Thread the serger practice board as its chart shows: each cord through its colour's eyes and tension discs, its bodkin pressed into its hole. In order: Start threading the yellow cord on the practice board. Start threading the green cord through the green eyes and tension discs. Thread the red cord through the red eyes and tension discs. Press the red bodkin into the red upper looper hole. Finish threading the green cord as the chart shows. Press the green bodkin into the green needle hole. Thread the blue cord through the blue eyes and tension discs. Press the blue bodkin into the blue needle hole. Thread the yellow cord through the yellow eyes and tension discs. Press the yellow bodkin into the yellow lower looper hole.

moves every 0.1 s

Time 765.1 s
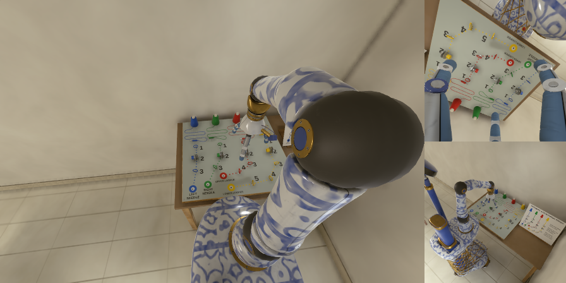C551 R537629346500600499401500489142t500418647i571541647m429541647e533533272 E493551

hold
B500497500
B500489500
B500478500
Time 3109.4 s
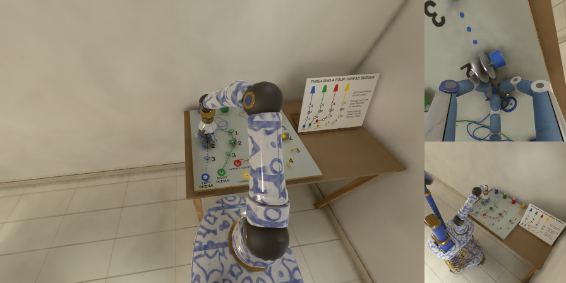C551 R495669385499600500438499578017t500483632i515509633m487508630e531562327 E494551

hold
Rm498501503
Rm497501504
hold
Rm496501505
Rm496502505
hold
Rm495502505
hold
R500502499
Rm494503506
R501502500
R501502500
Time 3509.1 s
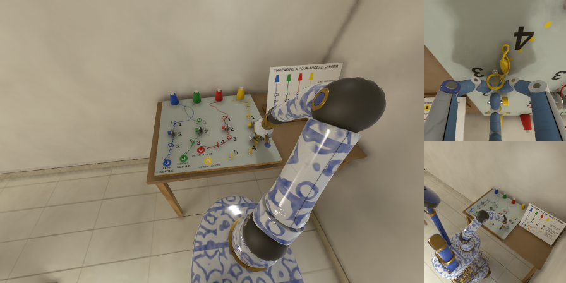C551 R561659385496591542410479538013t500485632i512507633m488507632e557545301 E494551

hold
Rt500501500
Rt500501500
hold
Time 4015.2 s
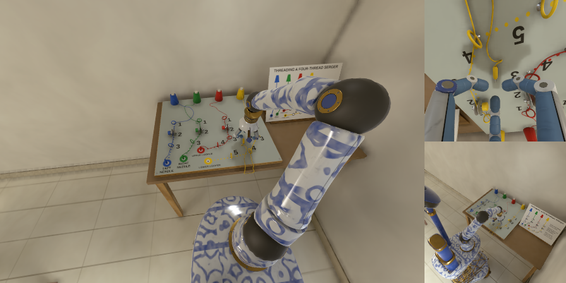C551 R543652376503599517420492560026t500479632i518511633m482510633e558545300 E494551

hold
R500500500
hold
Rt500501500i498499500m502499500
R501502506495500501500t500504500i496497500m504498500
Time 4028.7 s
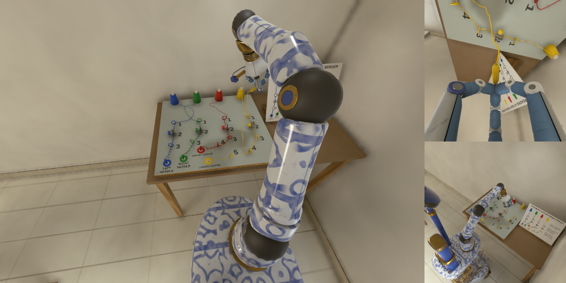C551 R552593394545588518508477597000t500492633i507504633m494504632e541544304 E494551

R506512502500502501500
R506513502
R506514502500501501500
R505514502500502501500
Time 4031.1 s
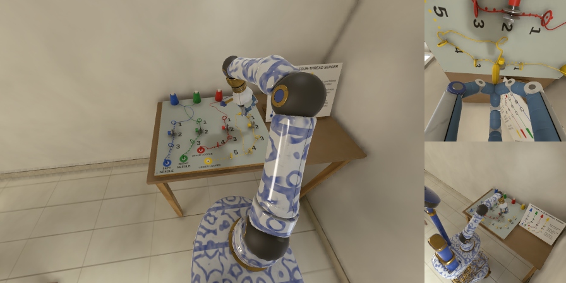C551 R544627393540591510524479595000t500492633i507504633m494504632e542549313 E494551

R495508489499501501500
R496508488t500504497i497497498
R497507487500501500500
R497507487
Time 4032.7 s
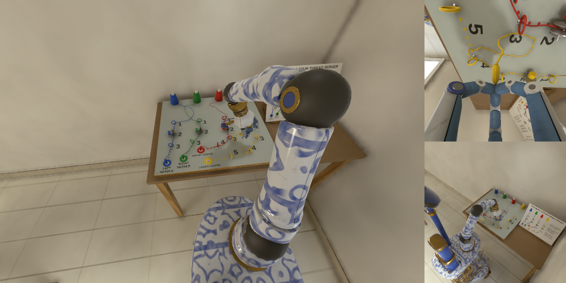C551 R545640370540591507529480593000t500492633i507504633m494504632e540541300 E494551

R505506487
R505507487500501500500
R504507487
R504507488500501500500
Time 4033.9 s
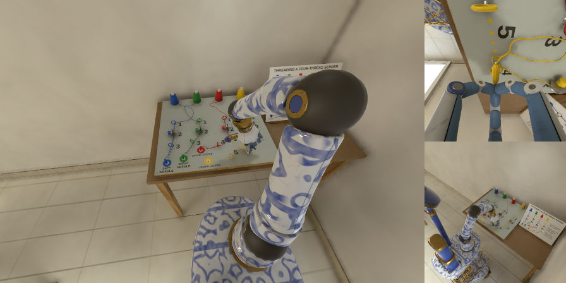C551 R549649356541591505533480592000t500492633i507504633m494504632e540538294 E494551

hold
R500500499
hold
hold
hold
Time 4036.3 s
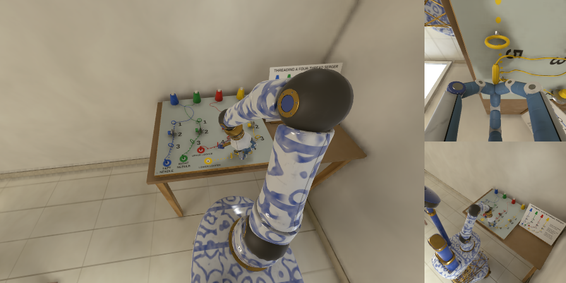C551 R542653352544590506533478592000t500492633i507504633m494504632e538539296 E494551

R497501500500500501500
R496501499500501501500
R496501499500501501500
R495501499500501501500
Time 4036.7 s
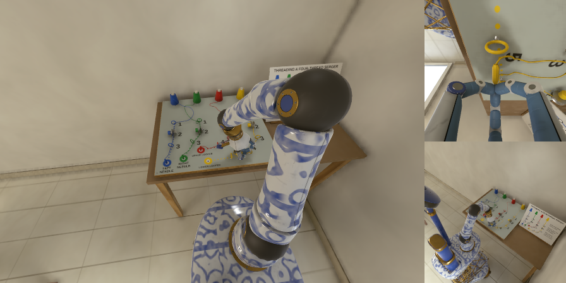C551 R540654352543590505534479592000t500492633i507504633m494504632e537539297 E494551

R495501499500501501500
R495502499500501501500
R495502499499500502500
R495502500
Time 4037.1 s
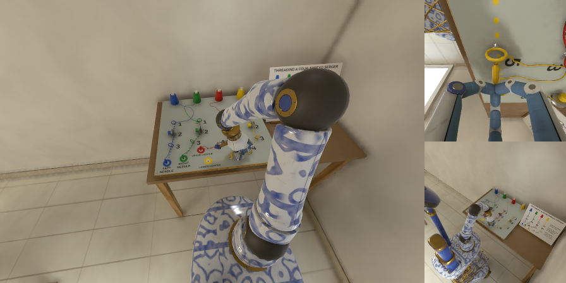C551 R538655351541591504535480591000t500492633i507504633m494504632e537540297 E494551

R494503500500500501500
R494503500500500502500
R495502499
R495502499500500502500
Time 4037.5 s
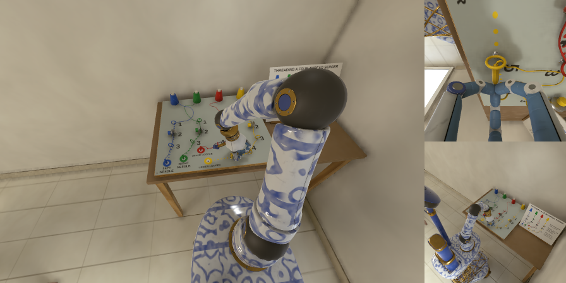C551 R536656351539592504535481592000t500492633i507504633m494504632e537540298 E494551

R494503500500500503500
R494503500500500503500
R495502500499500503500
R495502499499500503500
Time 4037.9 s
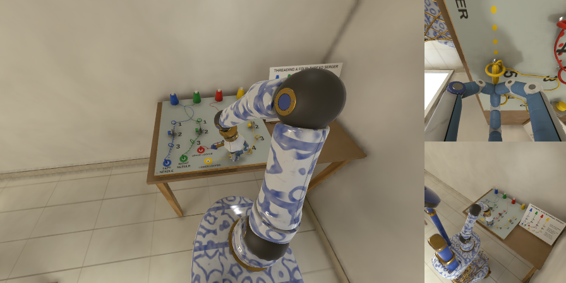C551 R533657351535593504536483592000t500492633i507504633m494504632e537540299 E494551

R495503499500500504500
R495503499500500504500
R496502500499500504500
R496502500499500503500
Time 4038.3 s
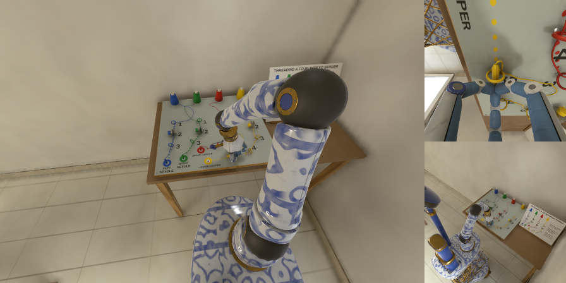C551 R531658351530595503537485592000t500492633i507504633m494504632e538540299 E494551

R497502500500500503500
R497502500500500503500
R498502499
R498502499500500502500
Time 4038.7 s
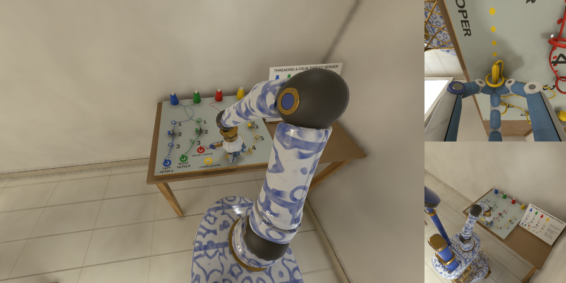C551 R529659351527596503538487592000t500492633i507504633m494504632e539540299 E494551

R499502500
R499502500500500501500
hold
hold
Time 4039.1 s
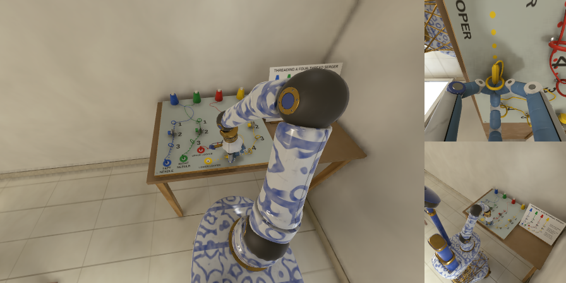C551 R529660350525597503538488592000t500492633i507504633m494504632e539541299 E494551

R500500500
hold
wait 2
R500500500500500498500
R499500500500500496500
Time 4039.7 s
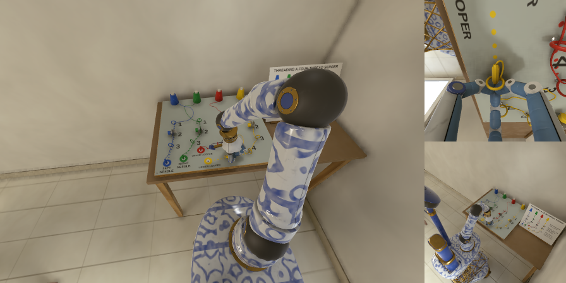C551 R529660350527596503537487592000t500492633i507504633m494504632e539541300 E494551

R499499500501500495500
R499499500501500495500
R499499500501500494500
R499499500501500495500t500503498i498497499
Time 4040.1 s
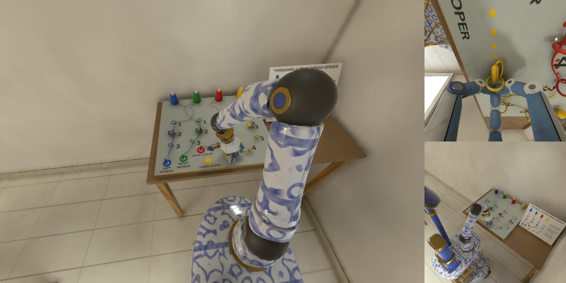C551 R529660350535594504536483592000t500492633i507504633m494504632e536541301 E494551

R499499500500500497500
hold
Rt500504497i497497498
hold
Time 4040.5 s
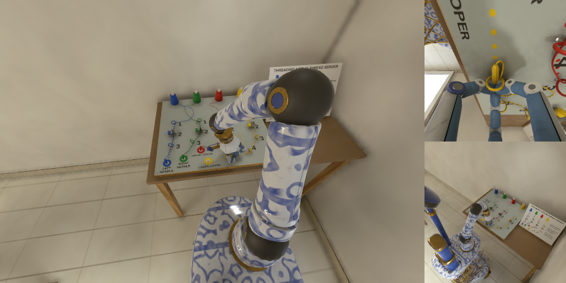C551 R529660351536593504536482592000t500492633i507504633m494504632e535542302 E494551

hold
Rt500502499i499498499m502499499
Rt500499500i500499500m501500500
Ri501500500m499500500
Rt500498500i502501500m498501500
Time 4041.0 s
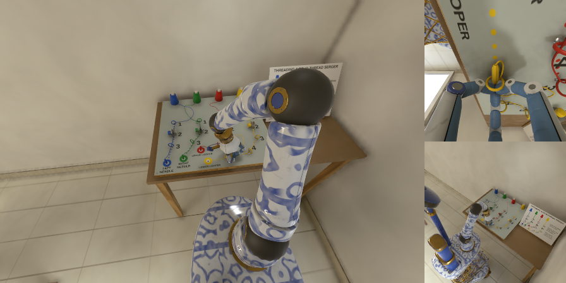C551 R529660351536593504536482592001t500491633i507504633m493504633e535542302 E494551

Rt500497500i502501500
Rt500497500i503502500m497502500
Rt500495500i505503500m496502500
Rt500495500i505503500
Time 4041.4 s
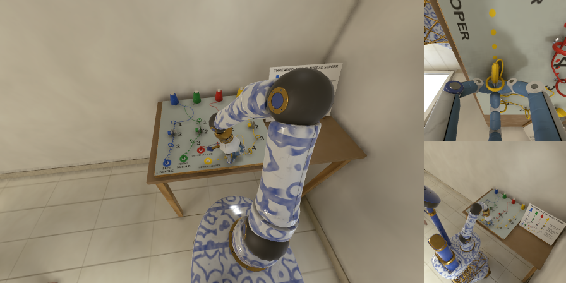C551 R529660351536593504536482592008t500488633i510506633m490506633e535542302 E494551

Rt500496499i505502499
Rt500497499i502501499m499501500
Ri500499500
hold
Rt500501500i500499499m501500499
Rt500503499i497498498m503498498
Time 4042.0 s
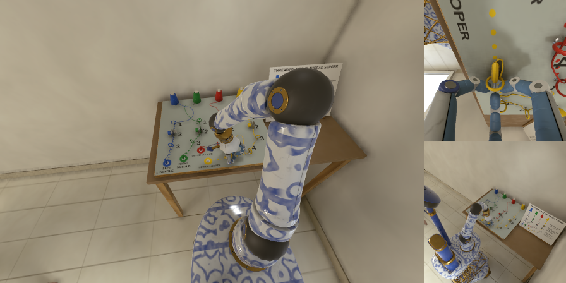C551 R529660351536593504536482592014t500484632i513508633m488507633e535542302 E494551

hold
R500500500
R501500500
Rt500502499
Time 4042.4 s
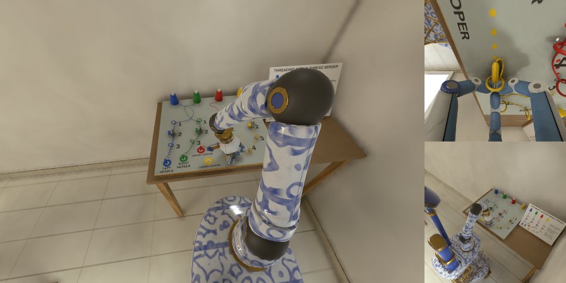C551 R529660350536593504536482592009t500486631i511507631m491505631e535542302 E494551

R502500500t500502500
R502500500t500501500
R503499500t500498501i502501501m498501501
R503499500t500496501i504502501m495503501
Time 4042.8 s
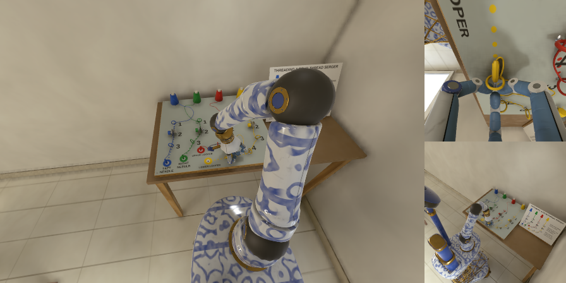C551 R530660350536593504536482592008t500487631i511506631m491505631e536541301 E494551

R503499500
R502499500m496502501
R502497500
R502495500m499501501
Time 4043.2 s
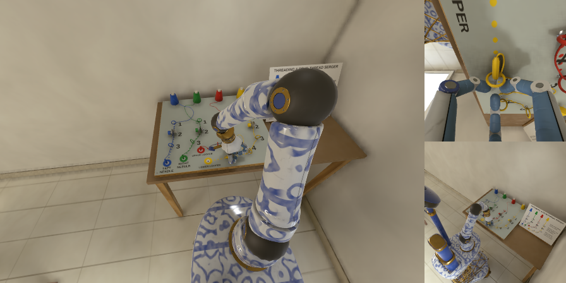C551 R531659350536593504536482592017t500483632i514508632m486508632e536541300 E494551

R502494500
R502493501
R501491501
R500490500
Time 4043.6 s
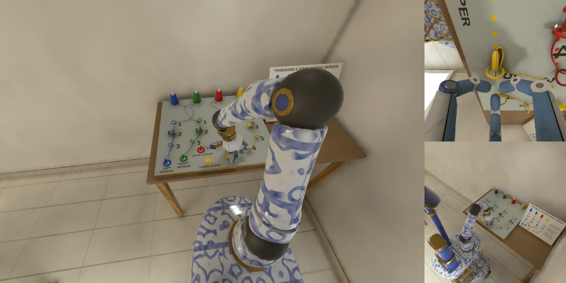C551 R531656351536593504536482592017t500483632i514508632m486509633e536540298 E494551

R500490500
R499491500
R499492500
R499494500
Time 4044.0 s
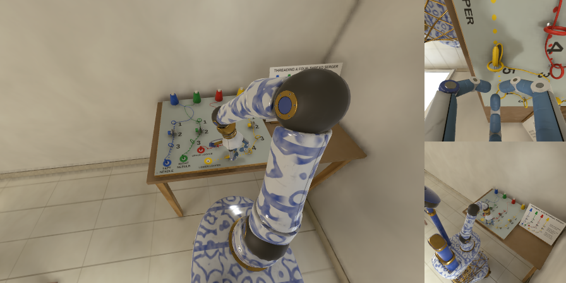C551 R531652351536593504536482592017t500483632i514508632m486509633e536539295 E494551

hold
hold
hold
R497498499498494502500t500496501i504502501m497502500
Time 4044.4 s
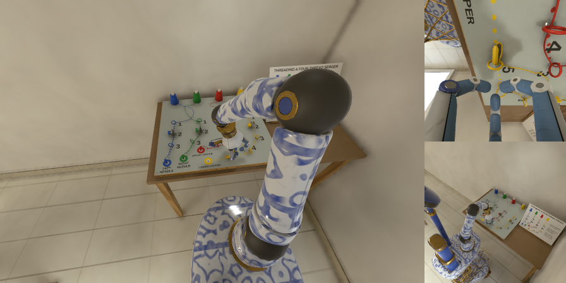C551 R531651351536593504535483592018t500483632i514508632m486509633e536538295 E494551

R494497499496489504500e506499497
R493498499495486505500t500497500i503502500
R494499500494485506500
R493499499495485506500m499500500
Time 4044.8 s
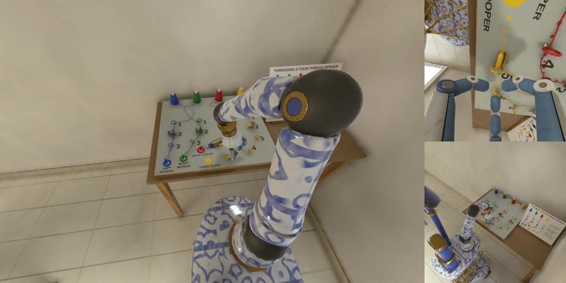C551 R528651350527596503515493599025t500480632i518510632m483510633e538538293 E494551

R492500499495485506500
R492501499495485506500
R493501500496485507500
R493501500497485507500
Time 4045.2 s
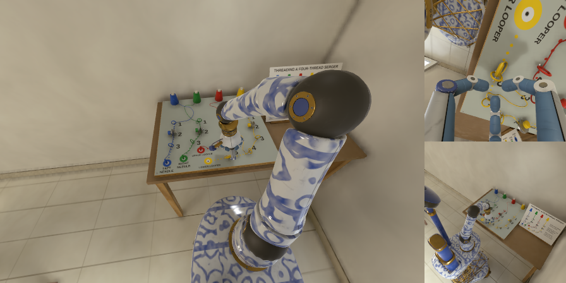C551 R524651350517598502493499600025t500480632i518510632m482510633e540538293 E494551

R493501499497485506500
R493501499497485506500
R493502499498485507500
R492502499498485507500
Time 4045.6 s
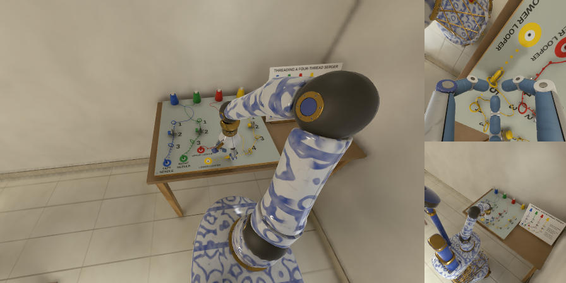C551 R520652350508600501470501595025t500480632i518510632m482510633e543538292 E494551

R493502499498484506500
R493503500499484506500
R493504500499485507500
R494505499499487506500
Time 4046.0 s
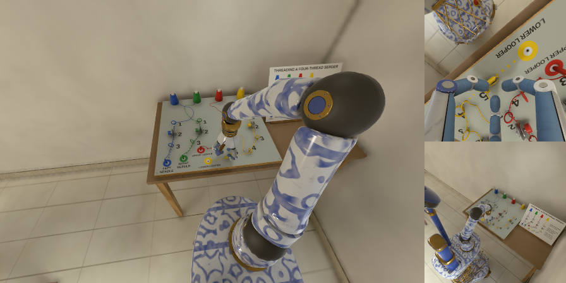C551 R517654349498600499448499586025t500480632i518510632m482510633e546539294 E494551

R495505499500489505500
R496503500500493503500
hold
hold
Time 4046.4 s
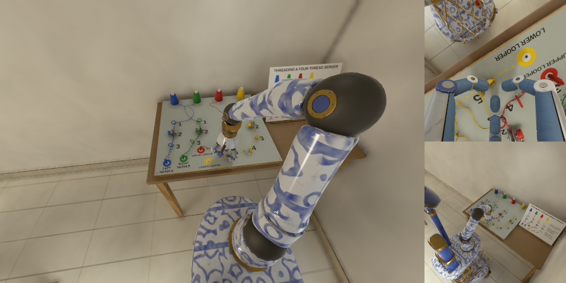C551 R515655349495600499441498581025t500480632i518510632m482510633e549540295 E494551

hold
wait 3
R501503500t500501500i499499500m502499499
R501507500t500503499i497498498m504498498
R501508500t500501500i499499500m501499499
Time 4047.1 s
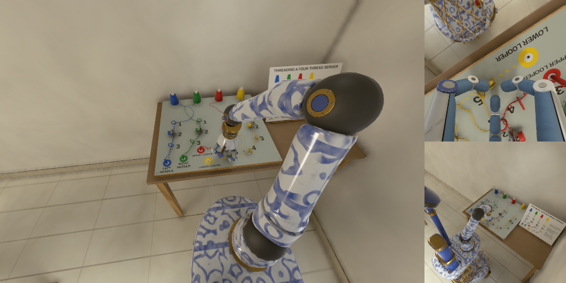C551 R516657349495600499441498581021t500481632i516509632m484509632e549541296 E494551

R501508500t500502499i497498499m503498499
R502509500t500500501i500500501m499501501
R502509500e504504506
R502507500m499501501e504503505
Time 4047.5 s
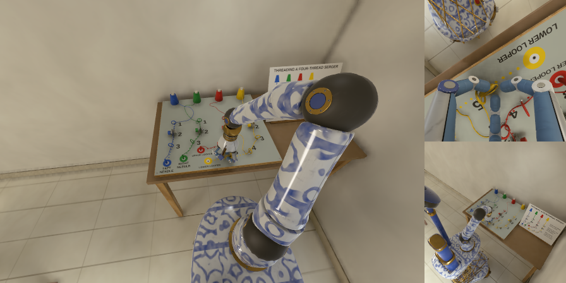C551 R516661349495600499441498581021t500482633i516509632m484509632e550542299 E494551

R502506500e502502504
R501506500e501502504
R501505500e501502503
R501503500e501501502
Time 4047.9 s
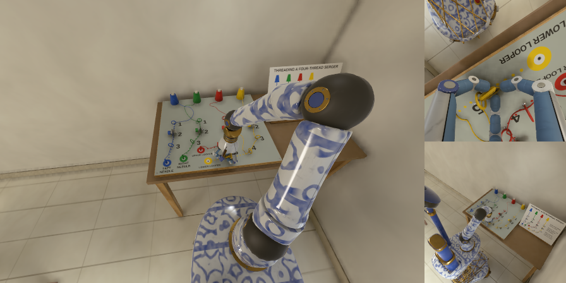C551 R517663349495600499441498581021t500481633i516509632m484509632e551543301 E494551

R501502500e501501502
hold
hold
R500500500
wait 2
Rt500505500i496498500m504497500
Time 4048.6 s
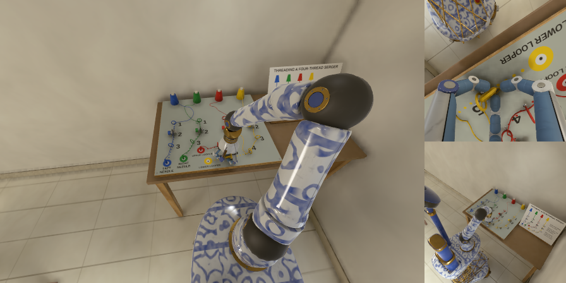C551 R517664349495600499441498581021t500482633i516509632m484509632e551544301 E494551

hold
Rt500505500i496498500m504497500
Rt500501499i499499499m502499499
Rt500502499i498499499m503499499
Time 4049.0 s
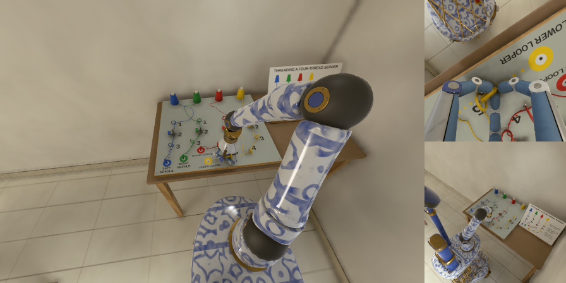C551 R517664349495600499441498581012t500486633i512507632m488507633e551544301 E494551

Ri498499499
Rt500502499
Rm502498499
hold
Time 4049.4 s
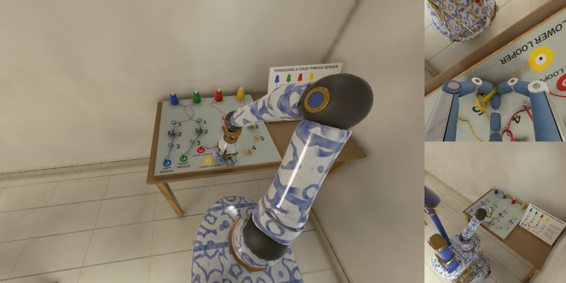C551 R517664349495600499441498581010t500487632i510506631m489507633e551544301 E494551

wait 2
R499501500
R497501500
R496501499
R495500499
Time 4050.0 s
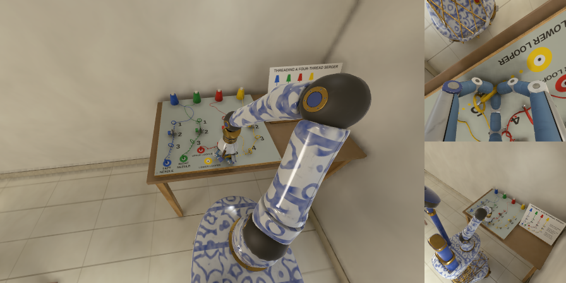C551 R516664349495600499441498581010t500487632i510506631m489507633e551544302 E494551

R494500499
R493500499
R493500498
R493500498
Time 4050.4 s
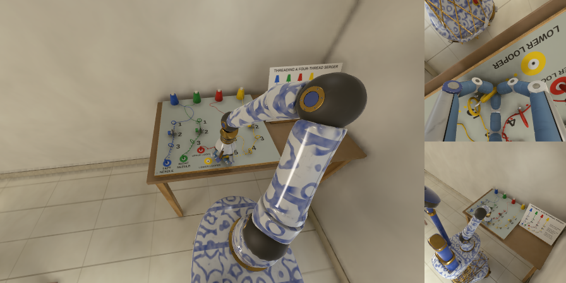C551 R513664349495600499441498581010t500487632i510506631m489507633e549544302 E494551

R493500499
R493501499
R493501499
R493501499
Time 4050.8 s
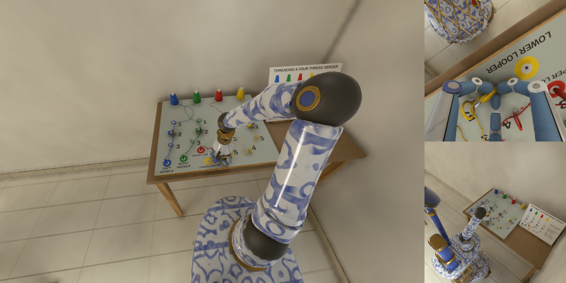C551 R510664348495600499441498581010t500487632i510506631m489507632e548544303 E494551

R494501500
R495501500
hold
hold
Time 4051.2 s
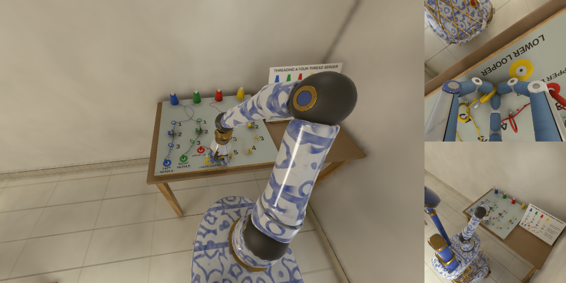C551 R508664348495600499441498581010t500487632i510506631m489507632e547544304 E494551

hold
hold
hold
R499499500
R499497499
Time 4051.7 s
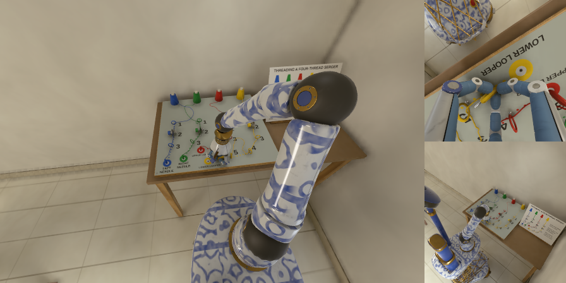C551 R508664348495600499441498581010t500487632i510506631m489507632e547544304 E494551

R498495499
R498493500
R496492500
R495492499
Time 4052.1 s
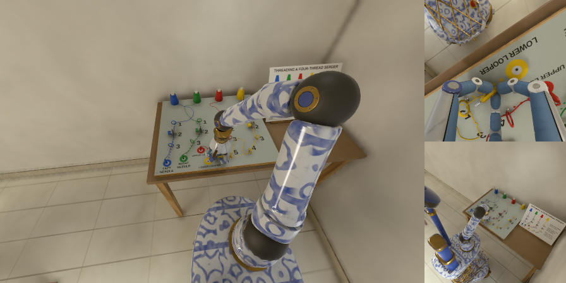C551 R507661348495600499441498581010t500487632i510506631m489507633e546543302 E494551

R494493499
R493494499
R491494499
R491494499
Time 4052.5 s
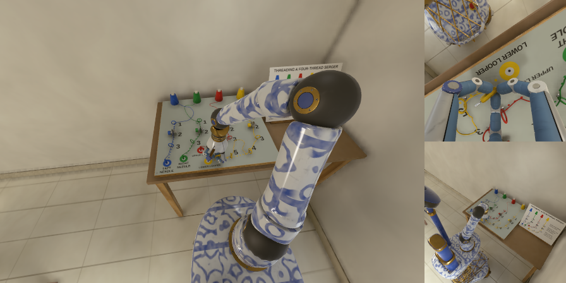C551 R504659347495600499441498581010t500487632i510506631m489507633e545542300 E494551

R491495499
R492495499
R492496499
R492497499
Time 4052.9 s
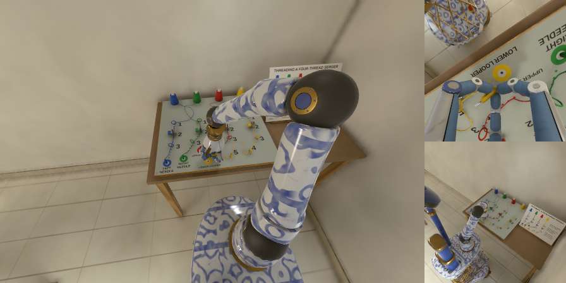C551 R500656347495600499441498581010t500487632i510506631m489507633e543541300 E494551

R493497499
R495497500
R497499500
hold
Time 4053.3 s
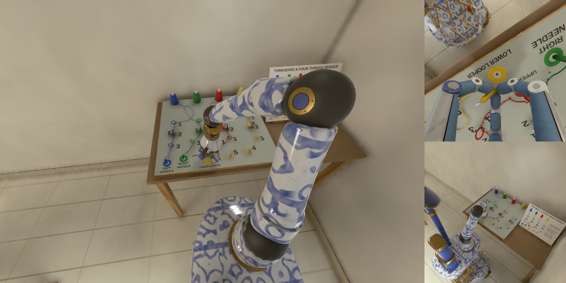C551 R498656347495600499441498581010t500487632i510506631m489507633e542541300 E494551

hold
hold
hold
R500499500500493500500
R500499499500486500500
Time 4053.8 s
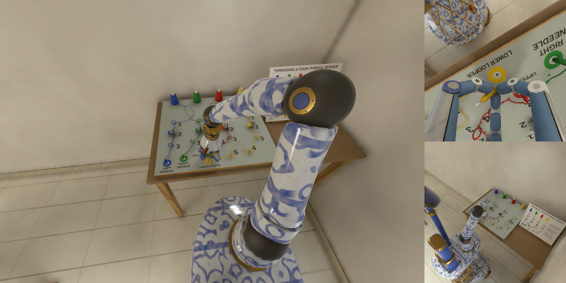C551 R498655347495600499436498577010t500487632i510506631m489507633e543542300 E494551

R500500499500484501500
R501500499500484501500e510505505
R500500499500484500500
R500500500500484500500
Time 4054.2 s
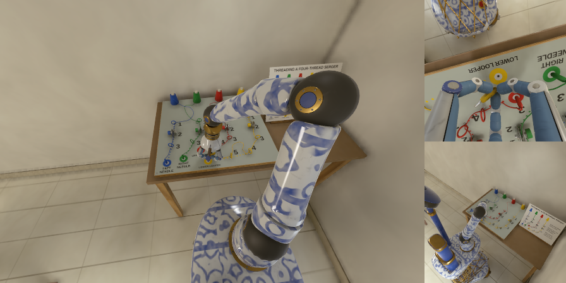C551 R498655346495600497419497558010t500487632i510506631m489507633e546543302 E494551

R500500500499484501500
R501500499499484501500
R501500499500483500500
R500500499500483500500
